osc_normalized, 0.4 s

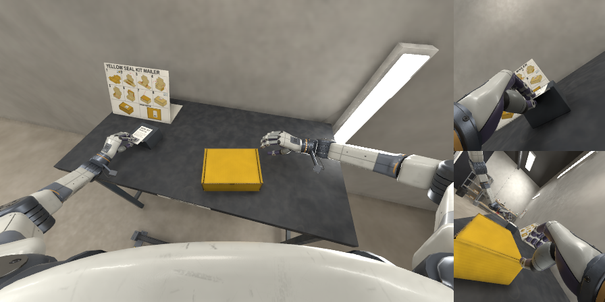R 524 -175 142, 19 69 -70, 16 68 72, 41, tips 15 19 125, 21 75 126, 4 75 125, -12 76 122, -27 78 109. L 628 486 81, 76 -31 -57, -52 23 -82, 4, tips 15 -36 126, 21 -54 127, 4 -55 127, -13 -55 122, -27 -56 109. Base. Head 0 54. Camera 122 0 677, 59 0 -81, 0 -100 0

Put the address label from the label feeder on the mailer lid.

[0.000, 0.000, 0.000, 0.000, 0.000, 0.000, 0.14, 0.000, 0.000, 0.000, 0.000, 0.000, 0.000, 0.000, 0.000, 0.000, 0.000, 0.000, 0.000, 0.000, 0.000, 0.000, 0.000, 0.000, 0.000, 0.000, 0.000, 0.000, 1.00, 0.005, -0.036, -0.020, -0.006, 0.054, -0.010, -0.001, 0.007, -0.007, -0.001, 0.027, -0.002, 0.000, 0.033, 0.000, 0.000, 0.000, 0.000, 0.000, 0.000]
